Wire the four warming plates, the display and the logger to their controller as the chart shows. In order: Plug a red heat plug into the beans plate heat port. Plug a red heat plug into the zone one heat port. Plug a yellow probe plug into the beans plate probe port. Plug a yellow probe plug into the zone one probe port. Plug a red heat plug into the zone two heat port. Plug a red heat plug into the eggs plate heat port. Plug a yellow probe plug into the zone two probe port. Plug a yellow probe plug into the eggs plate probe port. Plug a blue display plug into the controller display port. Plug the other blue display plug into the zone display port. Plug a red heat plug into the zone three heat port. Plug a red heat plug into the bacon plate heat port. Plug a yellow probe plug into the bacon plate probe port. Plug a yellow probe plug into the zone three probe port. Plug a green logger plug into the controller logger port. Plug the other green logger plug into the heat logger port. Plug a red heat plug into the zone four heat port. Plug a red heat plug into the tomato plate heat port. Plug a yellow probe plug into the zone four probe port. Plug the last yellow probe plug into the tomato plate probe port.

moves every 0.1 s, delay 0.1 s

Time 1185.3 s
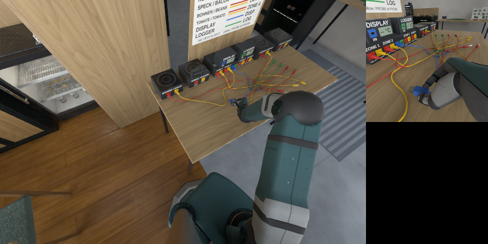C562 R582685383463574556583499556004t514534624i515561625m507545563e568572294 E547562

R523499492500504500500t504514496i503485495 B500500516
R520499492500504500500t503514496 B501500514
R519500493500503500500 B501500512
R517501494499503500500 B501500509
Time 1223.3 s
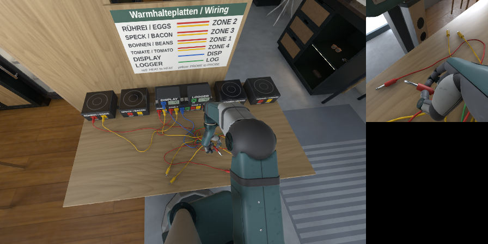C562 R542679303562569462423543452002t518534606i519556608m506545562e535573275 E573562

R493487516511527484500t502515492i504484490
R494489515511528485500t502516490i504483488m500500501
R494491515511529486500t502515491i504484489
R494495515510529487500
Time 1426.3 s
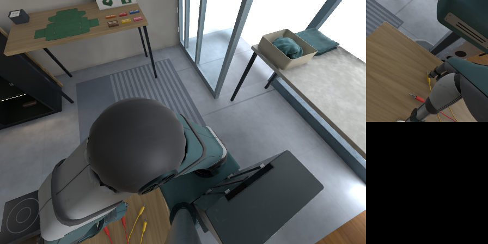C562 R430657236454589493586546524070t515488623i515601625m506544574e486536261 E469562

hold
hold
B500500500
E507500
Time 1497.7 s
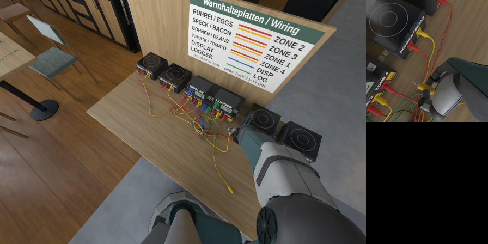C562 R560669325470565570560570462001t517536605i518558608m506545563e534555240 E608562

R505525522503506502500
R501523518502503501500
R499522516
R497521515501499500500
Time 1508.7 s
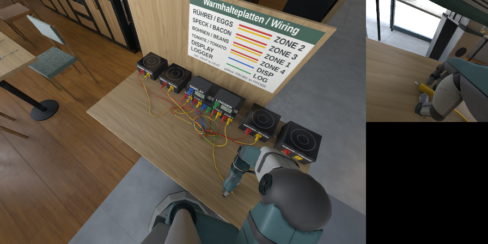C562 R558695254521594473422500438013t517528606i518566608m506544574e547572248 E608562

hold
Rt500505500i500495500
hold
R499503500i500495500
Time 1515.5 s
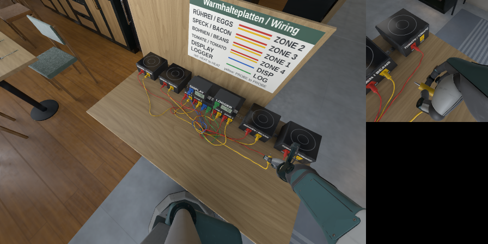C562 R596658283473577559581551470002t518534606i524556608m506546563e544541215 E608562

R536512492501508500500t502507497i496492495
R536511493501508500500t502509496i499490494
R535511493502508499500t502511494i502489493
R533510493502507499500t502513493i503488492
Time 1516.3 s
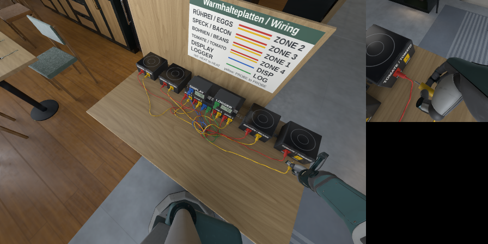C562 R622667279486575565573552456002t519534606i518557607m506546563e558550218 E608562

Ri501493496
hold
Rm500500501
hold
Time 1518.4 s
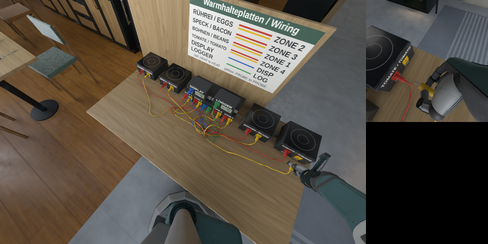C562 R626669279484576563573552456002t519534606i518557608m506546563e561553219 E608562

R529521499495496502500
R529523500495496502500t500508497i502491495
R527523502496496502500
R522522504497497501500t500510496i502489494
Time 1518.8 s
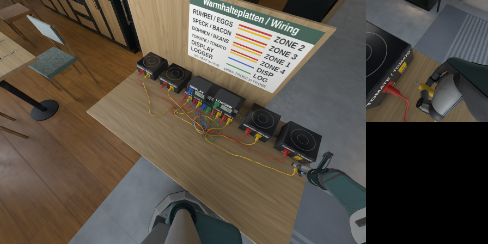C562 R636678279479579557574551456003t519534606i519557608m506546563e568562221 E608562

R517520506t500512494i502488492
R512517507500499500500t501514493i503487492
R508513506t501515492i502485490
R504507503t502513493i499487491
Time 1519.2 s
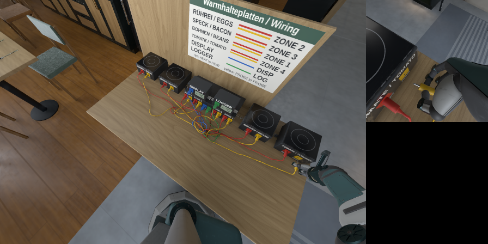C562 R643687282476580554574551457002t517534606i520557607m506546563e576575225 E608562

Rt503515492i502486491
Rt502511494i501489493m500500499
Rt502507497i500492496
Ri501493496
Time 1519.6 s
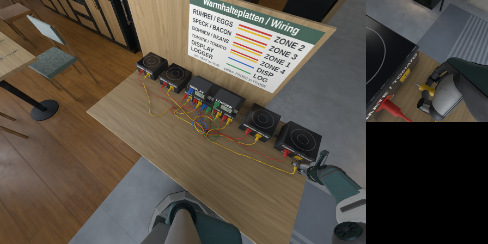C562 R643688282476580555575551457002t518534606i519557607m506546562e576575225 E608562

hold
Rt501507497
hold
hold
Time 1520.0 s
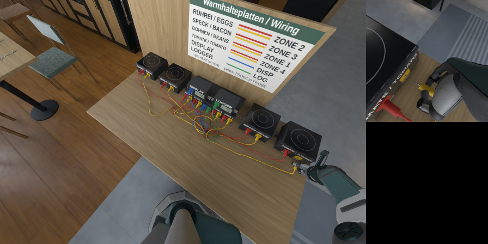C562 R643688282477580555575551457002t518534606i519557608m506546562e576575225 E608562

hold
hold
R504501504500502502500
R507501509499504503500
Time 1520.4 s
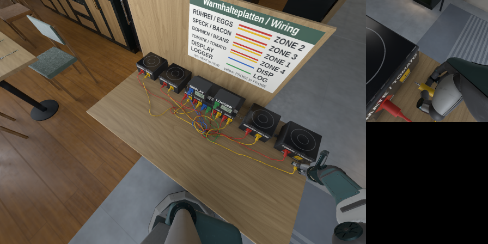C562 R644688283476580555574552456003t518534606i519557608m506546562e576576225 E608562

R507502509499504503500t501508496i501491495m500500501
R506500508500502502500t501510495i502490494
R505500507500501501500t501512494i502488493
R504500506i502489493
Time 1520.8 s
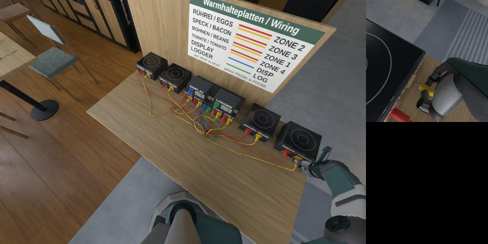C562 R647688287476580555570554453002t518534606i520557607m506546563e577580227 E608562

R502500503t501507497i499492495m500500499
Rt502509496i498491494
Rt503510495i499489493
Rt504512494i502488493
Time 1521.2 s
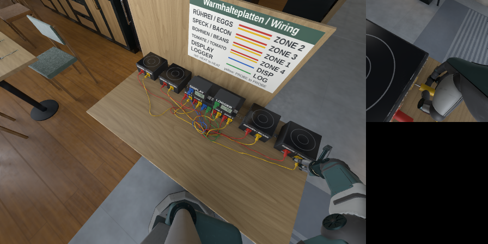C562 R647688288476580555570554453002t517534606i519557607m506546562e578582227 E608562

Rt504514493i503486492m500500501
Rt503516492i503485491
R501500500500500501500t504517491i504484490
R499500497499501502500
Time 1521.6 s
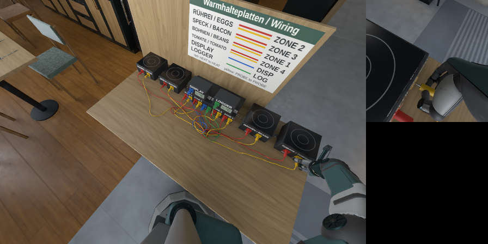C562 R647688288476580555570554453002t517535606i519557607m506546563e578582228 E608562

R497500496498502504500
R498500498497503506500t502514493i503487492
R501500501497503506500t501510495i502490494m500500499
R502501504t501507497i502493496
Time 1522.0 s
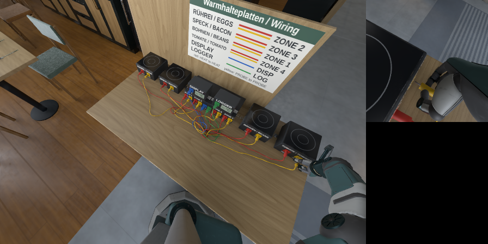C562 R647688287472580553563557448002t519534606i519557607m506546563e578584228 E608562

R503500504499500501500
R502499503
R502499502500500500500t501508496i501491495
Rt502510495i501489494m500500501
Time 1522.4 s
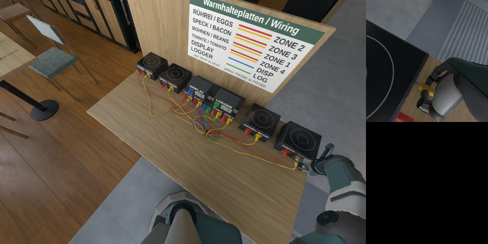C562 R647688288471580553562557447002t518534606i520557607m506546562e579586229 E608562

Rt502512494i502488492
R500500501t503515493i503485491
R498500498t503517491i504484490
R496500494500500500500
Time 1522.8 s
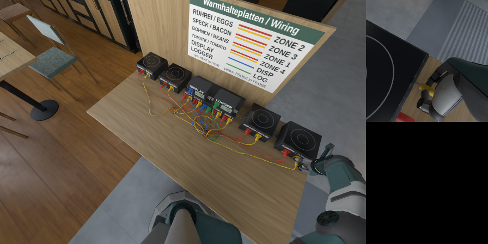C562 R647688287471580553563557447002t519535606i519557607m506546563e579586228 E608562

R494500491t502514493i503486492
R495499493t501510495i502490494m500500499
R497500496t500507497i501493496
hold
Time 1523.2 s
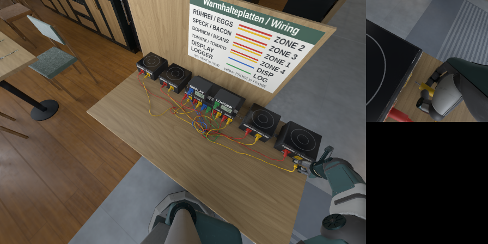C562 R645688284471580553562557447002t519534606i519557607m506546562e578582227 E608562

R500499500500501500500
R500499500t501507497
hold
hold
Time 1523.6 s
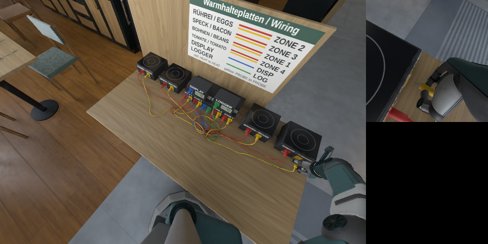C562 R645688284472580553562557446002t519534606i518557607m506546562e578582227 E608562

R501500500500498499500
R501499501501497497500
R501499501502496496500
R501499501502495495500
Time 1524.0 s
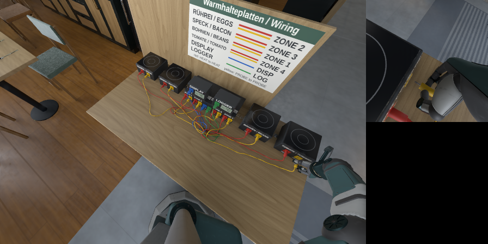C562 R645688285472580553566556450003t519534606i518557607m506546562e578581227 E608562

R501499501502496496500
R501500501501498498500
R501500501500499499500
R500500500
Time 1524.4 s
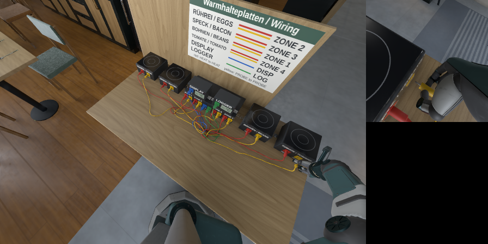C562 R646688285473580553570554454003t519534606i518557607m506546562e577580227 E608562

hold
hold
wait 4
R501499500500498499500
R501499501500497499500
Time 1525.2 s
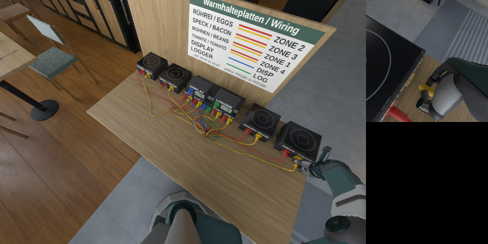C562 R646688285473580553571554454003t519534606i518557607m506546562e577580227 E608562

R502500503500498499500
R503500504
R503500504
R502500504
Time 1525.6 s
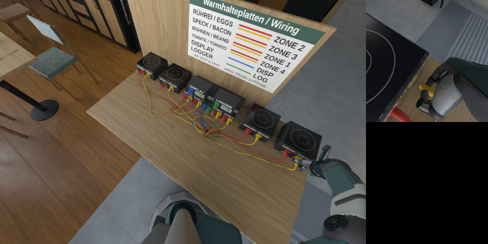C562 R647688287473581552573553456003t519534606i518557607m506546562e578581227 E608562

R502500503
hold
hold
R501499501
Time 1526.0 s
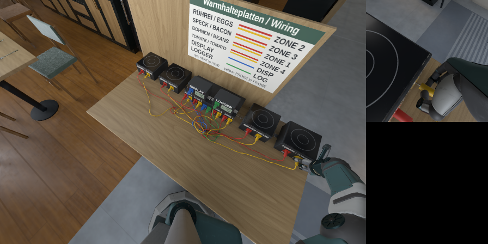C562 R647688288473581553572553456003t519534606i518557607m506546562e578583228 E608562

R501500503501502499500
R502500504502503499500t500508496i502492496m500500501
R502499504t500510495i502490495
R502500505501501500500t501512494i502488493
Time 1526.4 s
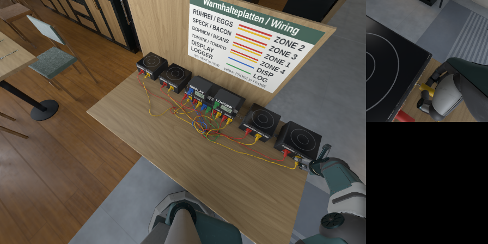C562 R648688289475580555572553455002t518534606i519557607m506546562e578583228 E608562

R503500505t502514493i503486492
R503499505t502515492i502485490
R503498506t503516491i501483489
R503499506i504484490
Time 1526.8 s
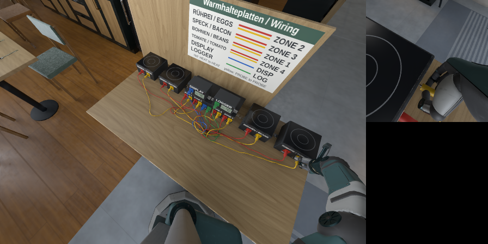C562 R649688290475580555571554454001t516535605i518557607m506546563e578584229 E608562

R503499507
hold
hold
hold
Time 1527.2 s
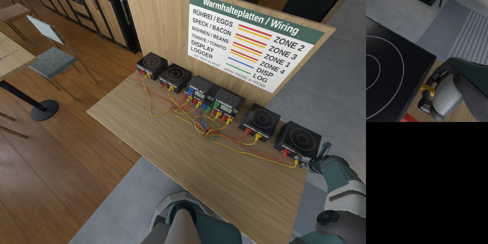C562 R649688291475580555571554454001t517535605i518557607m506546563e578585229 E608562

R502498503
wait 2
R501499502
R501499501t503511495i503488493
R501499501t501503499i501496499
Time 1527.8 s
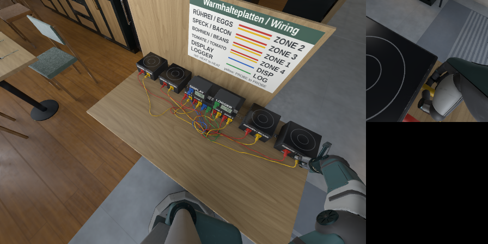C562 R649688291475580555571554454001t517535605i518557607m506546563e578585229 E608562

R501499501500500500500t500499500i500501500
Rt500497500i500503500
Rt499494499i499506499
Rt500492501i499507499m500499505
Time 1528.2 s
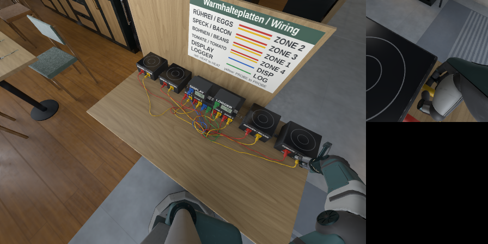C562 R649688291476580555571554454005t517533605i518560608m506546563e578585229 E608562

Rt500496501i499506500m500499506
Rt501499501i500502500m500500506
Rm500500506
Rm500499505
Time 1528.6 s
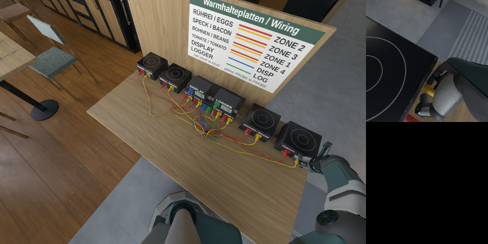C562 R649688291476580555571554454013t517528606i518566607m506545570e578585229 E608562

Rm500499504
hold
Rm500500502
R500499499
R501494496
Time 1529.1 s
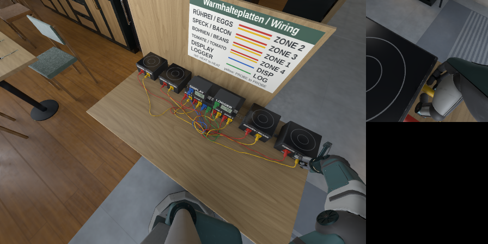C562 R649688291475580555571554454012t517528606i518566607m506544574e578585229 E608562

R503489492500501500500
R503484489500502500500
R501480487500502500500t499492500i499507500
R497475485500502500500t498486506i497518509
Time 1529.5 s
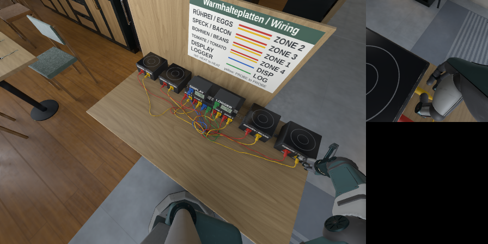C562 R650681287477580556570553453014t517526606i517567607m506544575e577579226 E608562

R492472482t498483514i498519516
R487470478500502500500t499484515
R482470473
R478472469499502501500i500503502
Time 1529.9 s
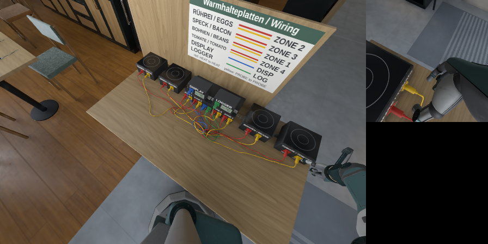C562 R646670279479580557569553451042t515508621i515587623m506544575e573568221 E608562

R477475468499503501500
R478478470500503501500t500499501
R481481474
R487486480499501501500
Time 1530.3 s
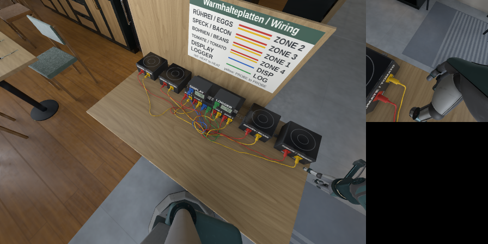C562 R637659265481579558567553448047t515505623i515589624m506544575e564552213 E608562

R492492487500501501500
R496497494
hold
hold
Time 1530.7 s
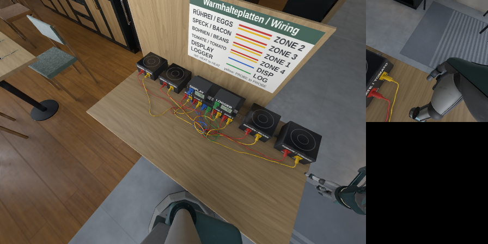C562 R633656261482580558566553447047t515504624i515589624m506544575e560547208 E608562

R500500500500500500500
hold
hold
hold
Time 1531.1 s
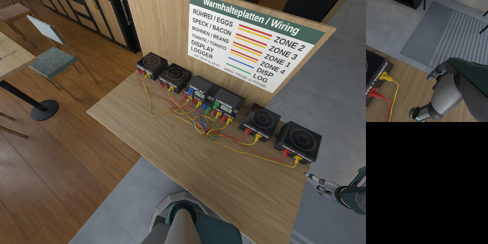C562 R633656261482580558566553447047t515504624i515589624m506544575e560547208 E608562

hold
hold
hold
hold
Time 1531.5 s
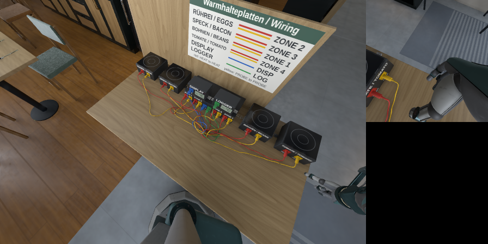C562 R633656261482580558566553447047t515504624i515589624m506544575e560547208 E608562

done
